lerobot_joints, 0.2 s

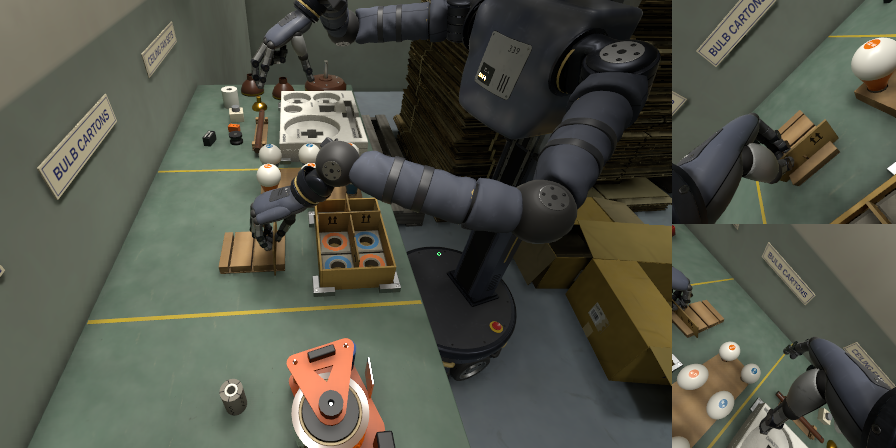R joints 76 35 -52 104 -128 101 -128, 581 -152 261, 0 0 -100, 100 0 0, 96, tips 15 -12 123, 23 106 124, 6 106 125, -10 41 66, -21 39 60. L joints 66 32 -66 77 54 -54 19, 693 140 71, 9 -3 -100, -91 41 -9, 0, tips 16 -39 124, 21 -53 126, 4 -51 125, -13 -48 122, -28 -49 109. Torso joints 700. Camera 774 657 574, -28 -68 -67, -94 35 4
{"right_j1.pos": 76.5, "right_j2.pos": 34.6, "right_j3.pos": -52.4, "right_j4.pos": 104.4, "right_j5.pos": -128.1, "right_j6.pos": 101.4, "right_j7.pos": -128.0, "right_grip.pos": 100, "right_thumb_x.pos": 15.0, "right_thumb_y.pos": -12.3, "right_thumb_z.pos": 123.0, "right_index_x.pos": 23.2, "right_index_y.pos": 105.5, "right_index_z.pos": 124.3, "right_middle_x.pos": 6.1, "right_middle_y.pos": 106.3, "right_middle_z.pos": 125.3, "right_ring_x.pos": -9.8, "right_ring_y.pos": 40.5, "right_ring_z.pos": 66.1, "right_little_x.pos": -21.5, "right_little_y.pos": 38.8, "right_little_z.pos": 59.9, "left_j1.pos": 65.7, "left_j2.pos": 32.1, "left_j3.pos": -66.4, "left_j4.pos": 77.0, "left_j5.pos": 54.3, "left_j6.pos": -54.4, "left_j7.pos": 19.3, "left_grip.pos": 0, "left_thumb_x.pos": 15.6, "left_thumb_y.pos": -39.0, "left_thumb_z.pos": 123.7, "left_index_x.pos": 21.0, "left_index_y.pos": -52.6, "left_index_z.pos": 125.9, "left_middle_x.pos": 3.7, "left_middle_y.pos": -51.0, "left_middle_z.pos": 124.5, "left_ring_x.pos": -12.7, "left_ring_y.pos": -48.5, "left_ring_z.pos": 122.2, "left_little_x.pos": -27.8, "left_little_y.pos": -49.4, "left_little_z.pos": 108.9, "t1.pos": 699.7}

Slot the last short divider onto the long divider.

{"right_j1.pos": 76.5, "right_j2.pos": 34.6, "right_j3.pos": -52.4, "right_j4.pos": 104.4, "right_j5.pos": -128.1, "right_j6.pos": 101.5, "right_j7.pos": -127.9, "right_grip.pos": 100, "right_thumb_x.pos": 14.9, "right_thumb_y.pos": -12.0, "right_thumb_z.pos": 123.1, "right_index_x.pos": 22.6, "right_index_y.pos": 105.6, "right_index_z.pos": 124.3, "right_middle_x.pos": 5.4, "right_middle_y.pos": 106.3, "right_middle_z.pos": 125.3, "right_ring_x.pos": -9.8, "right_ring_y.pos": 40.7, "right_ring_z.pos": 66.1, "right_little_x.pos": -21.3, "right_little_y.pos": 38.8, "right_little_z.pos": 59.8, "left_j1.pos": 67.2, "left_j2.pos": 32.5, "left_j3.pos": -65.7, "left_j4.pos": 78.3, "left_j5.pos": 55.2, "left_j6.pos": -56.6, "left_j7.pos": 19.4, "left_grip.pos": 0, "left_thumb_x.pos": 17.3, "left_thumb_y.pos": -57.6, "left_thumb_z.pos": 116.3, "left_index_x.pos": 19.7, "left_index_y.pos": -38.4, "left_index_z.pos": 119.9, "left_middle_x.pos": 4.0, "left_middle_y.pos": -47.9, "left_middle_z.pos": 123.1, "left_ring_x.pos": -12.4, "left_ring_y.pos": -44.7, "left_ring_z.pos": 120.2, "left_little_x.pos": -27.8, "left_little_y.pos": -49.3, "left_little_z.pos": 108.9, "t1.pos": 699.7}
